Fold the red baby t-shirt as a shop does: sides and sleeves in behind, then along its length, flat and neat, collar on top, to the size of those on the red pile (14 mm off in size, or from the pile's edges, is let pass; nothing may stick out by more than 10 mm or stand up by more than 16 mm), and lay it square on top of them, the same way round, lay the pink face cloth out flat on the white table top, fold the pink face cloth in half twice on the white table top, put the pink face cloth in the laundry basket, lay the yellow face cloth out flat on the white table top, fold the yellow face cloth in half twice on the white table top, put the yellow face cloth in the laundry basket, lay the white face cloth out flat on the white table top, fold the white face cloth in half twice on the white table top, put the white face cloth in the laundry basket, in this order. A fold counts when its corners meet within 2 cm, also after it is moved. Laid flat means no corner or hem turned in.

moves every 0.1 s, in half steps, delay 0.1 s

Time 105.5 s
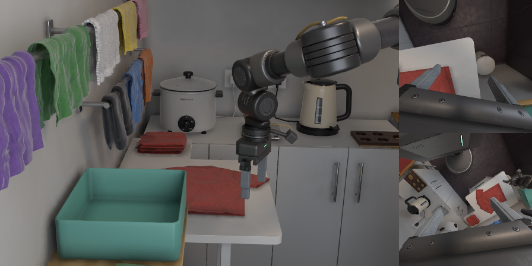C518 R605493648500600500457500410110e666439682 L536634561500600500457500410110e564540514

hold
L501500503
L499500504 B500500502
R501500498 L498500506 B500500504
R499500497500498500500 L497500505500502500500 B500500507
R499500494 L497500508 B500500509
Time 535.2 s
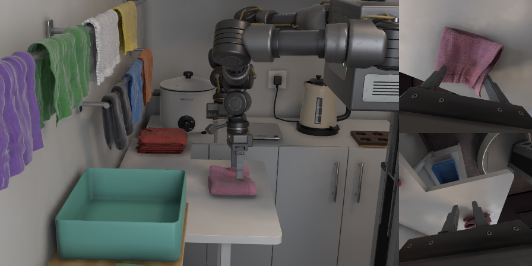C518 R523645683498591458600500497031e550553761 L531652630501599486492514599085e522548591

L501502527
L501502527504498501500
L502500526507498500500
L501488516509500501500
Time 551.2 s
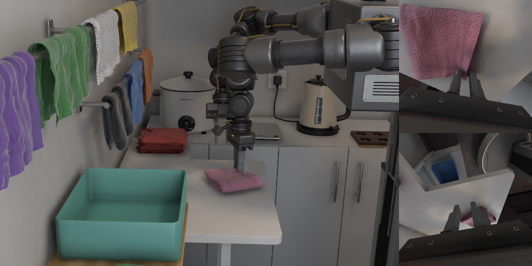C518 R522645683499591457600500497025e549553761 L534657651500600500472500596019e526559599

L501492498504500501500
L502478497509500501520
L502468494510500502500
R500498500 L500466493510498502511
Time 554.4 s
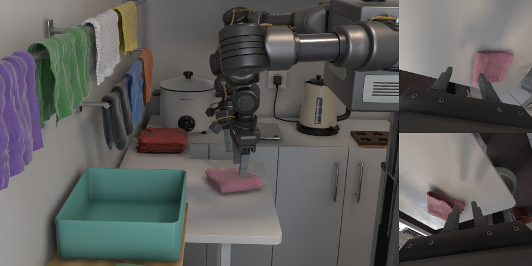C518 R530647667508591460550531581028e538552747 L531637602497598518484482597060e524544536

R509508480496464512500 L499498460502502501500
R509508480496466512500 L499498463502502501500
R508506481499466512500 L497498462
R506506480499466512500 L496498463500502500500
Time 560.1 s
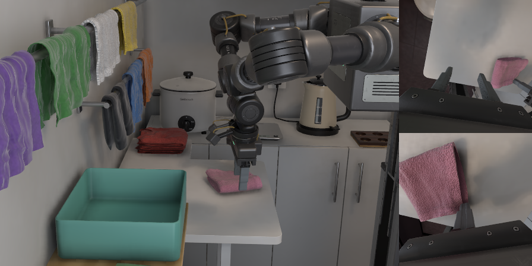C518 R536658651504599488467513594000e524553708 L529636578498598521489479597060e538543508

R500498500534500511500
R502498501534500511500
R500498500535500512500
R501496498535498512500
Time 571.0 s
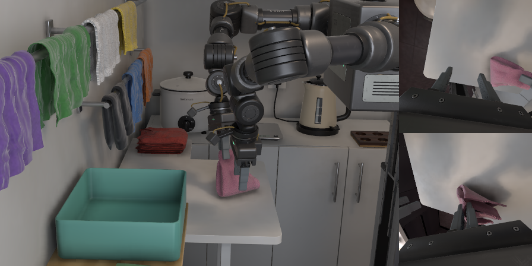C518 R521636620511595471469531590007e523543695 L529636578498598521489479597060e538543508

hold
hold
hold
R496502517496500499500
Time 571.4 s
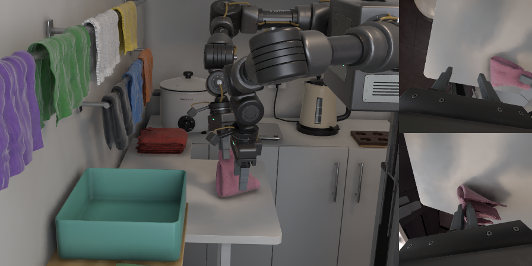C518 R522636619511595471469531590007e523543695 L529636578498598521489479597060e538543508

R491504530491500499500
R486506541488500496500
R487508540486500495500
R488510538486500495500
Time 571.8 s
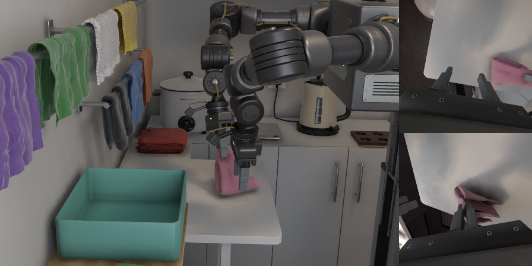C518 R520637625512593465469537588007e523544702 L529636578498598521489479597060e538543508

R489514536486500495500
R489516534488500496500
R490520532486500495500
R488522531486500495500
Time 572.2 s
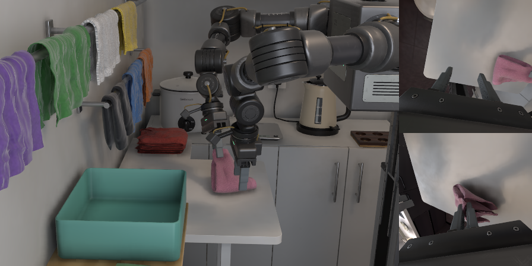C518 R518639632515589457470545584007e525549714 L529636578498598521489479597060e538543508

R489524529486500495500
R492526526486500495500
R493528524486500495500
R494530520486500495500
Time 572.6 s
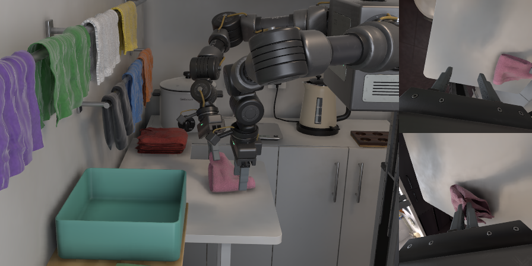C518 R515644637518584449472554580007e527555722 L529636578498598521489479597060e538543508

R495532518486500495500
R495534514486500495500
R496534512486500495500
R499534509486500495500
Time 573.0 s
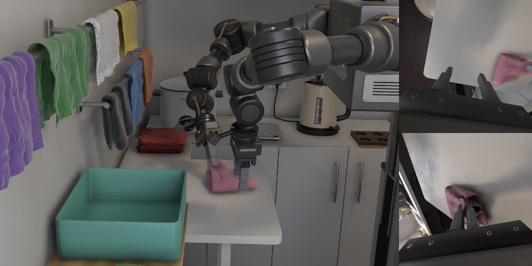C518 R514651641520579442474561574007e529562726 L529636578498598521489479597060e538543508

R499532504488500496500
R501522503
hold
hold
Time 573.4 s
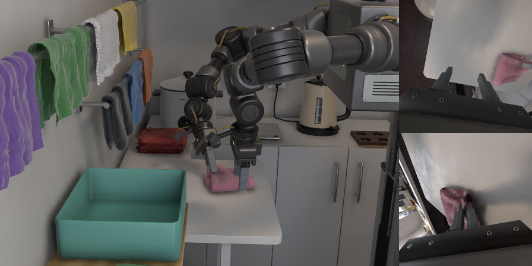C518 R514656641522575437475567570007e531568728 L529636578498598521489479597060e538543508

hold
R501498498498500499506
R502494497498500499511e497492498
R502494497
R502492497500502500514
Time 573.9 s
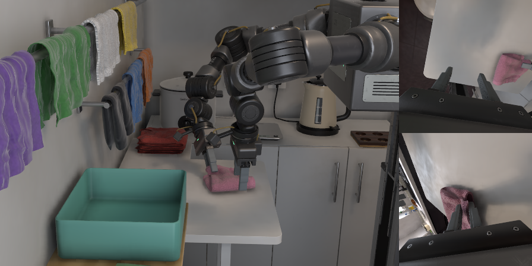C518 R514655641522574437475567570018e531568728 L529636578498598521489479597060e538543508

R504492498
R502488501
R496490512
R492492521
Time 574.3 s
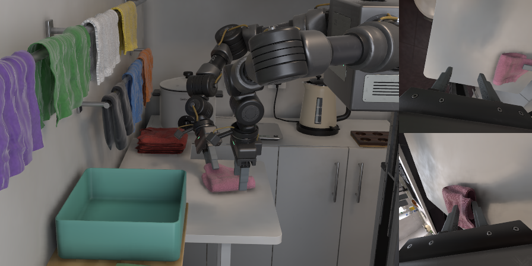C518 R515654641522574437476567570030e531566728 L529636578498598521489479597060e538543508

R489496529
R489496529
R489496529
R491496530
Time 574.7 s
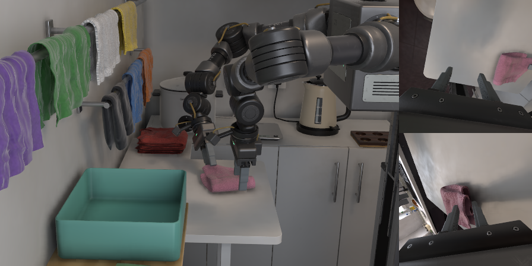C518 R513653646522574437476567570030e532565731 L529636578498598521489479597060e538543508

R499490533
R509482536
R514476536
R515474537
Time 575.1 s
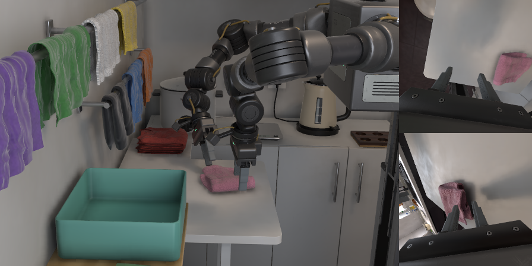C518 R513650653522574437476567570030e533563736 L529636578498598521489479597060e538543508

R514474536
R513476534
R510484521
hold
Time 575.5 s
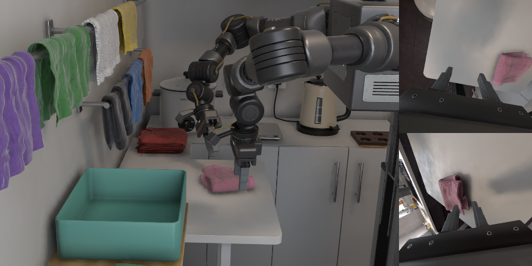C518 R515645660521574437476567570030e537559743 L529636578498598521489479597060e538543508

hold
hold
hold
hold
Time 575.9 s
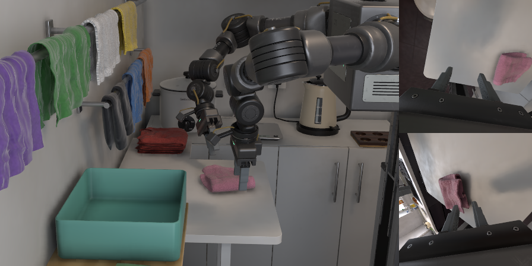C518 R516645660522574437476567570030e537558744 L529636578498598521489479597060e538543508

R518506495498498499503
R536512491497498498506
R548516487496500499500
R548516487496500499506
R548516487496500499500
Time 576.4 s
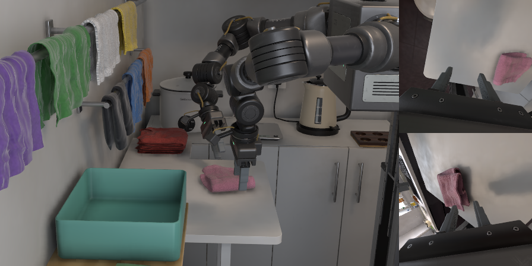C518 R521647659523573436476568569036e538560746 L529636578498598521489479597060e538543508

R547516489497500498503
R547516489497500498500e509514508
R545516488
R533516484497498501500
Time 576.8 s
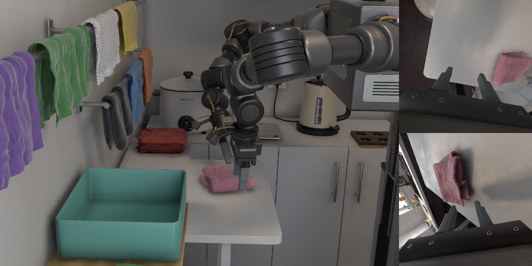C518 R530650656523571434477570567041e541564748 L529636578498598521489479597060e538543508

R518516481
R509518480
R508518479
R508512479
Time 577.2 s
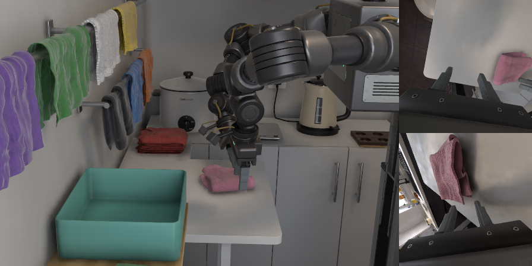C518 R535654653524570433476571566041e541568746 L529636578498598521489479597060e538543508

R509504477
R507498476
R508498474
R508498474
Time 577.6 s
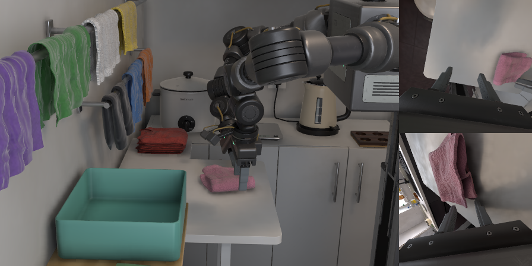C518 R536655649524570433476571566041e539570744 L529636578498598521489479597060e538543508

R509498477
R507496483
R506494487
R505490489
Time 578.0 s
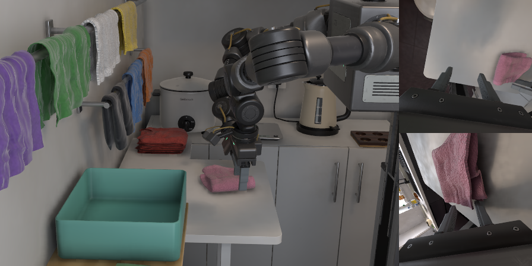C518 R538655644524571433476571566041e538571741 L529636578498598521489479597060e538543508

R502490490
R503492492
hold
hold
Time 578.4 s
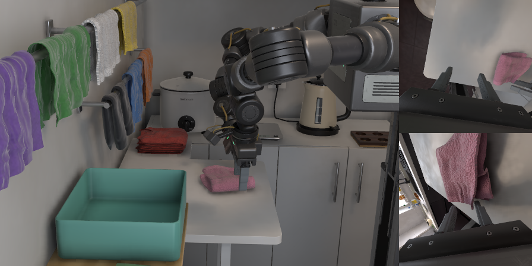C518 R539653642524571433476571566041e538571740 L529636578498598521489479597060e538543508

hold
R498504503500502500489
R495506507500502500478
R493510510
R494508508500500500484
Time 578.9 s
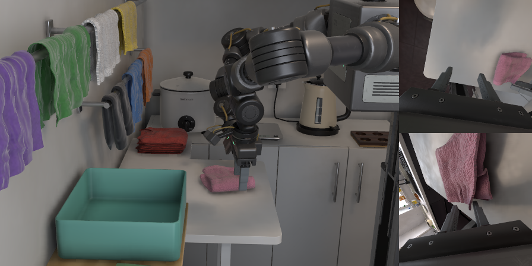C518 R538653643523571433477571567026e538571740 L529636578498598521489479597060e538543508

R497508508
R497508508500500500495
R499508509501502498495
R498508506
